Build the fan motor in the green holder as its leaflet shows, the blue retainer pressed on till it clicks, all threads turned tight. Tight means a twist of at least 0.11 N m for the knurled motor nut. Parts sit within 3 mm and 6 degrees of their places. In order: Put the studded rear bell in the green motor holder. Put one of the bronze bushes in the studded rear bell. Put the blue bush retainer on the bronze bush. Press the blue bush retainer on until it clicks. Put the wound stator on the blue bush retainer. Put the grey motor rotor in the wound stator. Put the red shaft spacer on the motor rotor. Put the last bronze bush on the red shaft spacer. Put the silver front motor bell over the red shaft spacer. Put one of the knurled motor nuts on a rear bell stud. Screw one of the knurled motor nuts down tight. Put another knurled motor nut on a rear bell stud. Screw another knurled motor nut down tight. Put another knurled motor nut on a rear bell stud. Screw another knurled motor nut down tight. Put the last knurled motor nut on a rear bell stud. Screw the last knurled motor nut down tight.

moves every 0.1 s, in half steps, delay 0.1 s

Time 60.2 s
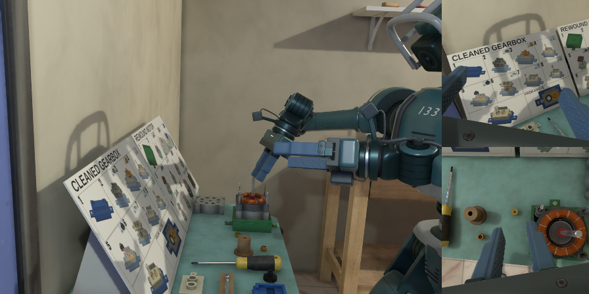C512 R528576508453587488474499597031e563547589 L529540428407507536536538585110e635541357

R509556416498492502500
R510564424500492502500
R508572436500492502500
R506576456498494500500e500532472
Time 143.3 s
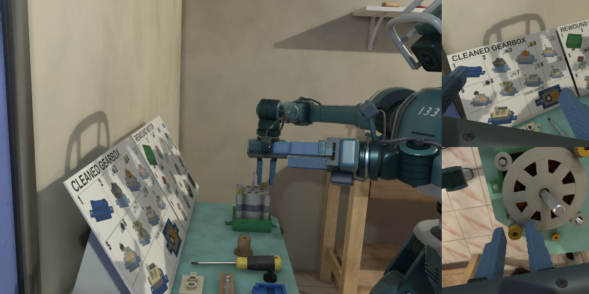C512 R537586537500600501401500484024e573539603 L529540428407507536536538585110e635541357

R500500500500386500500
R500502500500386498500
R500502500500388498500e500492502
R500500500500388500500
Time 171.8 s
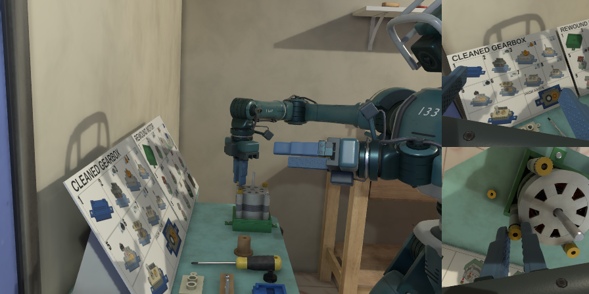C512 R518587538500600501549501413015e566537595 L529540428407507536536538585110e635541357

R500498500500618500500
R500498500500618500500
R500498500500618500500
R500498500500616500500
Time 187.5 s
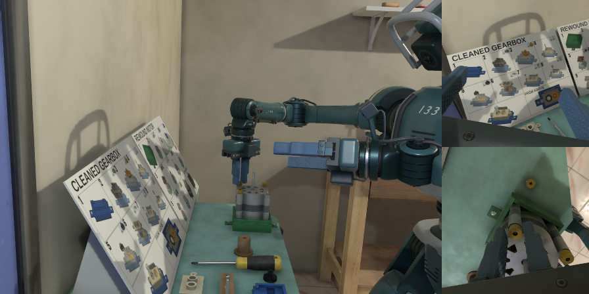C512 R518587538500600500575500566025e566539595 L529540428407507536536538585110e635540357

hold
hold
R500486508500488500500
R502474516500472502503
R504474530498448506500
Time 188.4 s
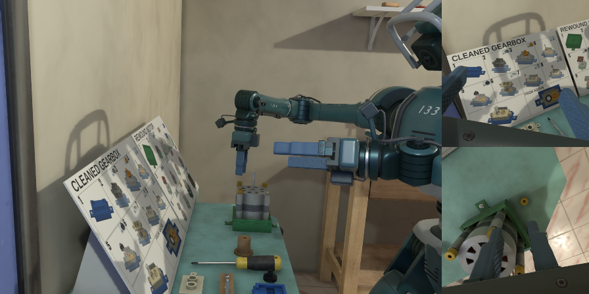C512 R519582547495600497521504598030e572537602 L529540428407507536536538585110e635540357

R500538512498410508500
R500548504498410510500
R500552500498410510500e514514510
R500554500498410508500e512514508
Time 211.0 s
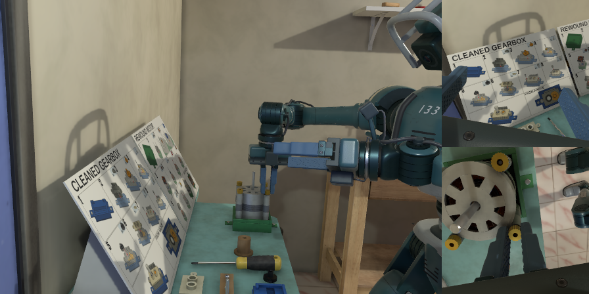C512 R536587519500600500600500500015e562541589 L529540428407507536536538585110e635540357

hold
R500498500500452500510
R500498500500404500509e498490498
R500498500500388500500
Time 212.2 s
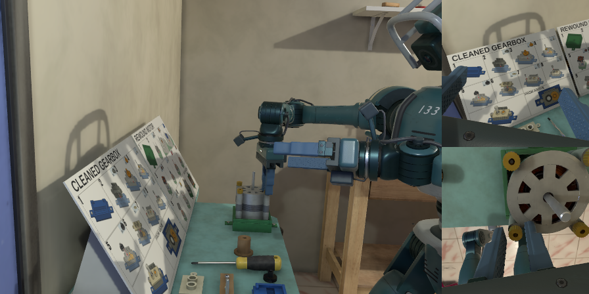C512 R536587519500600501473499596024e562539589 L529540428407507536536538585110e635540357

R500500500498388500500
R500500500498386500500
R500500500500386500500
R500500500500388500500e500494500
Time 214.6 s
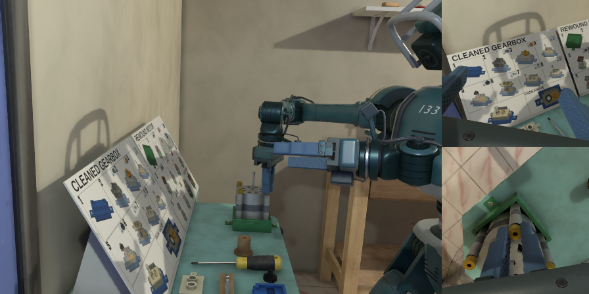C512 R536586519499600501446500416015e562537589 L529540428407507536536538585110e635540357

R500498500500612500500
R500498500500614500500
R500498500500614500500
R500498500500614500500
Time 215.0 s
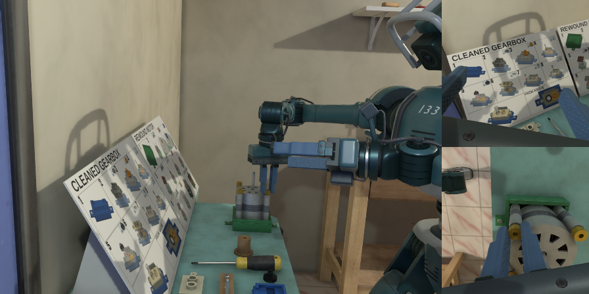C512 R536586519499600501401500486015e562538589 L529540428407507536536538585110e635540357

R500498500500614500500e500494502
R500498500500614500500
R500498500500614500500
R498498500500614500500
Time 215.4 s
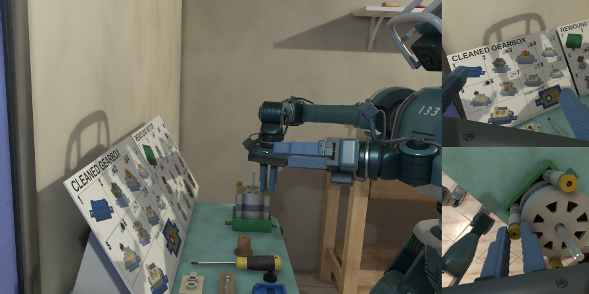C512 R536587519500600501424499565015e562538589 L529540428407507536536538585110e635540357

R498498500500614500500
R500498500500614500500
R500498500500612500500
R500498500500614500500
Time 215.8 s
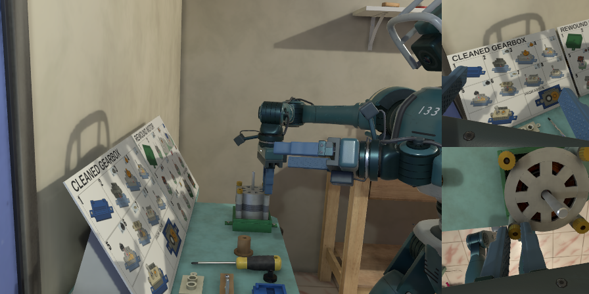C512 R536587519500600501500499600015e562539589 L529540428407507536536538585110e635540357

R500498500500614500500
R500498502500614500500
R500498502500612500500
R500498502500614500500e500494500
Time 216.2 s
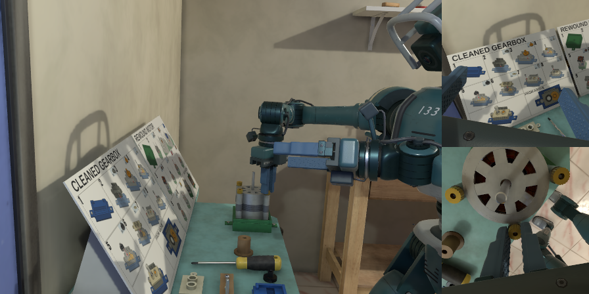C512 R536587519500600500576500565015e562540589 L529540428407507536536538585110e635540357

R500498500500606500500
R500498500500566500500
R500498500500524500500
hold
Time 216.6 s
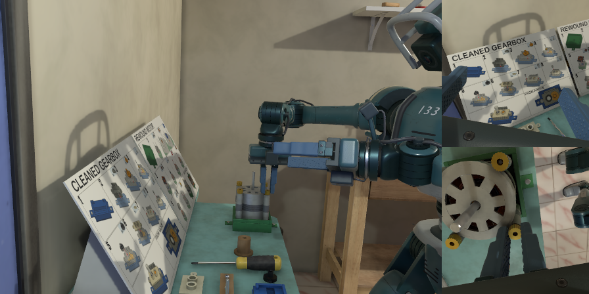C512 R536587519500600500600500500015e562539589 L529540428407507536536538585110e635540357

hold
R500498500500452500510
R500498500500404500509
R500500500500386500500
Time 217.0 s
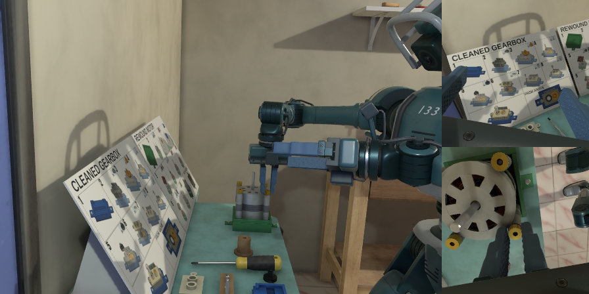C512 R536586519500600500599500512021e562539589 L529540428407507536536538585110e635540357

R500500500500386500500
R500500500500386500500
R500500500500388500500
R500500500500388502500
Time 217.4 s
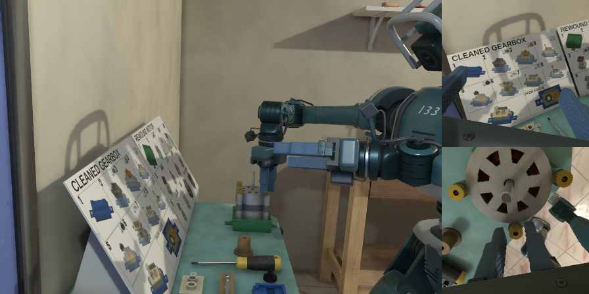C512 R536586519500600500555500583024e562539589 L529540428407507536536538585110e635540357

R500500500500386502500e500494500
R500500500500386500500
R500500500500386500500
R500502500500386500500
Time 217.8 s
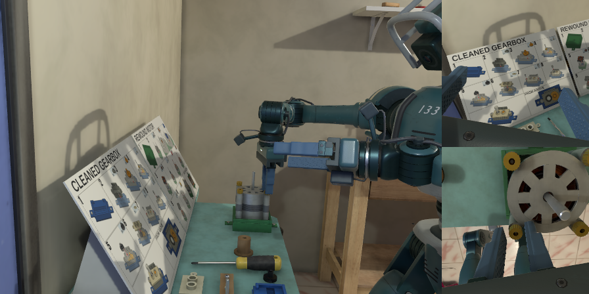C512 R536586519500600501473499596024e562538589 L529540428407507536536538585110e635540357

R500500500500386500500
R500500500500388500500e500490502
R500500500500388500500
R500500500500386500500
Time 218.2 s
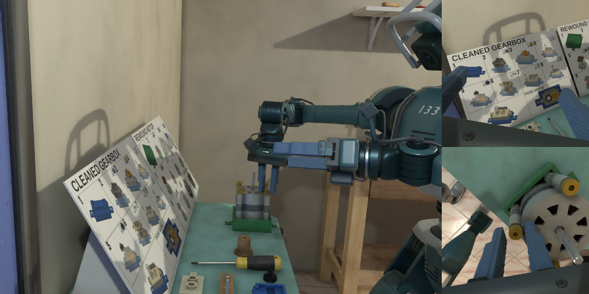C512 R536586519500600501410499543024e562538589 L529540428407507536536538585110e635540357

R500500500500386500500
R500500500500386500500
R500500500500386500500
R500500500500386500500
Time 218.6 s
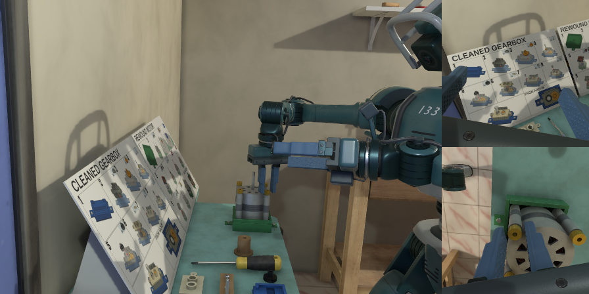C512 R536586519499600501409500459024e562537589 L529540428407507536536538585110e635540357

R500500502500388500500
R500500502500388500500e500490500
R500500500500386500500
R500498498500386500500
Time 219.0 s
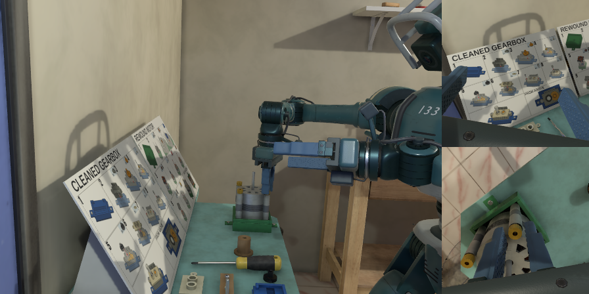C512 R536586519499600501470500404024e562537590 L529540428407507536536538585110e635540357

R500500500500386500500
R500500500500386500500
R500500500500404500485
R500500500500484500500
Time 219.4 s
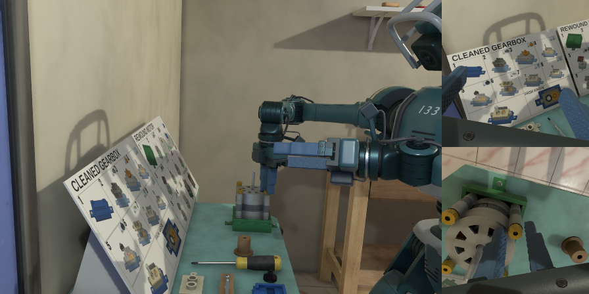C512 R536586519500600500554501416024e562537590 L529540428407507536536538585110e635540357

R500500500500568500500
R500500500500608500500
R500500500500616500500
R500500500500614500500e498496496
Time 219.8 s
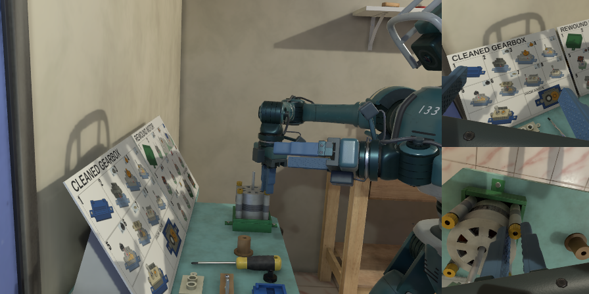C512 R536586519499600500528500404015e562537590 L529540428407507536536538585110e635540357

R500500500500614500500
R500500500500616500500
R500500500500616500500
R500500500500616500500
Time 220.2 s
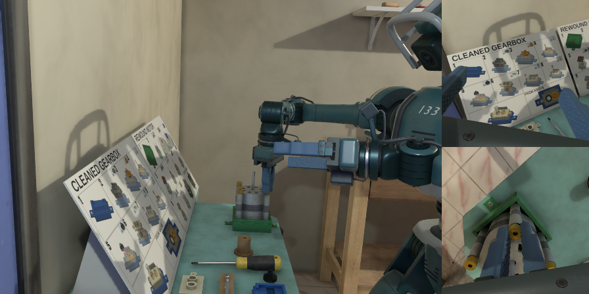C512 R536586519499600501445500417015e562537590 L529540428407507536536538585110e635540357

R500500498500616500500
R500500498500614500500
R500500498500614500500e500494502
R500500500500616500500
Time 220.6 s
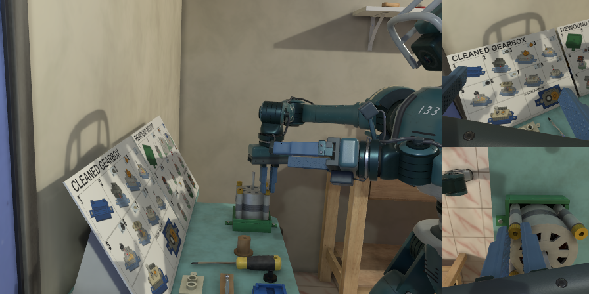C512 R536586519499600501401499489015e562538589 L529540428407507536536538585110e635540357

R500500500500612500500
R500500500500590500500
R500500500500568500500
R500500500500558500500
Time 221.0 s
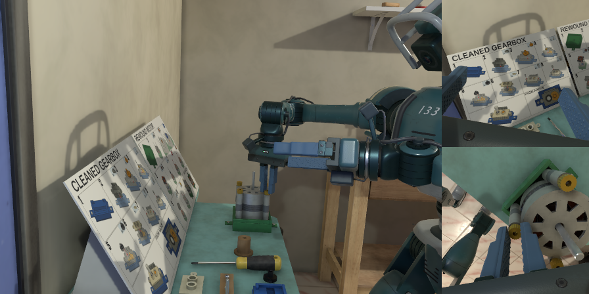C512 R536586519500600501422499563015e562538589 L529540428407507536536538585110e635540357

R500500500500556500500
R500500500500556500500
R500500500500554500500
R500500500500554500500
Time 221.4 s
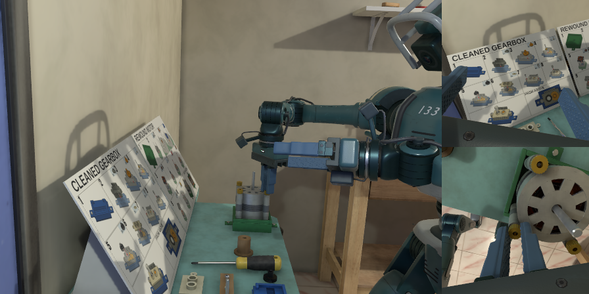C512 R536586519500600501456499590014e562538589 L529540428407507536536538585110e635540357

R500500500500556500500
R498500500500556500500
R498500500500554500500
R500500500500540502500
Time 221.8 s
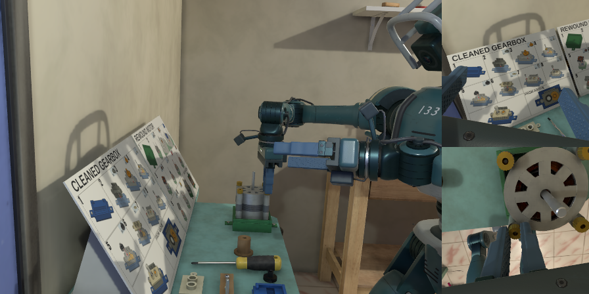C512 R536586519500600501496499600014e562539589 L529540428407507536536538585110e635540357

R500500500500526502500
R500500500500520500500
R500500500500520498500
R500500500500492500500
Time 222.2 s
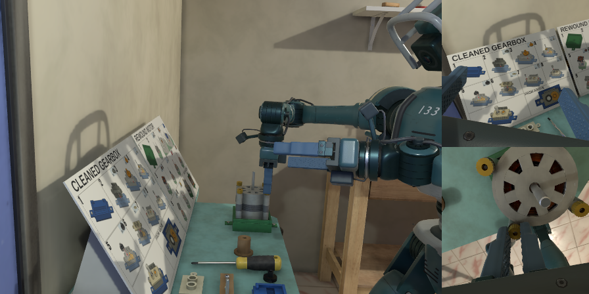C512 R536586519499600501519500598014e562539589 L529540428407507536536538585110e635540357

hold
hold
hold
hold
R500500500500514500500
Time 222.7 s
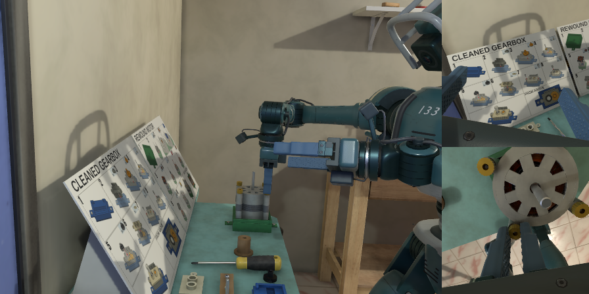C512 R536586519499600501516500599014e562539589 L529540428407507536536538585110e635540357

R500500500500526500500
R500500500500522500500
R500500500500514500500
R500500500500510500500
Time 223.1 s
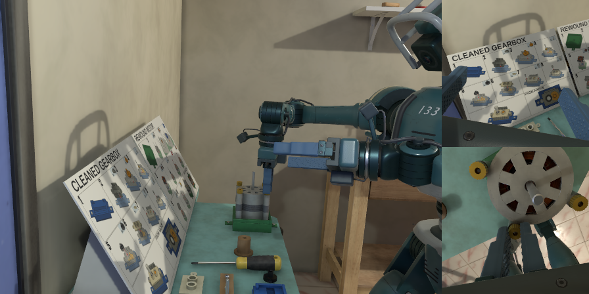C512 R536586519499600501527500596014e562539589 L529540428407507536536538585110e635540357

hold
R500500500500504500500
hold
hold
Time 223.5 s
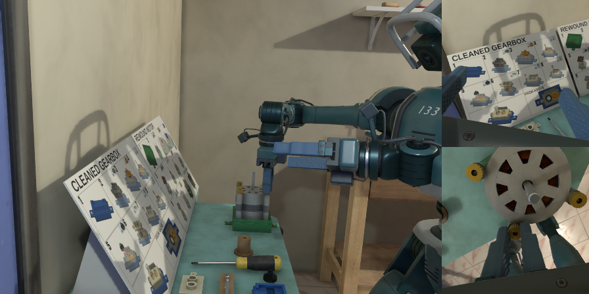C512 R536586519499600501532500595014e562539589 L529540428407507536536538585110e635540357

R500500500500502500511
hold
hold
hold
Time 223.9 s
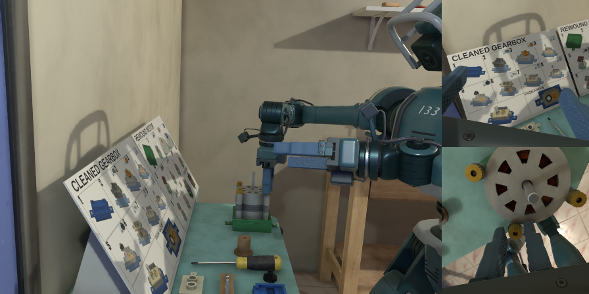C512 R536586519499600501533500594025e562539589 L529540428407507536536538585110e635540357

hold
hold
R500480500500496504500
R498458500500492508512
R496432502502480520500
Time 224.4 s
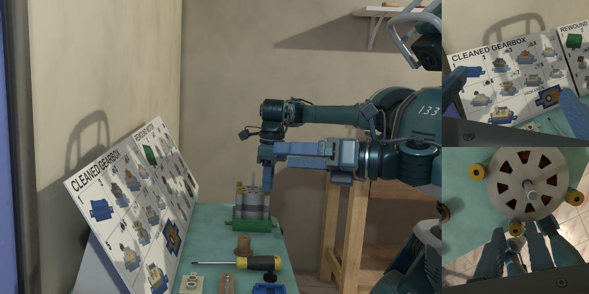C512 R536583519497600500532500595025e562538589 L528540428407507536536538585110e635540357

R496414504504466530522
R502408516504458538500
R512412530504456540512
R520428544504460538500
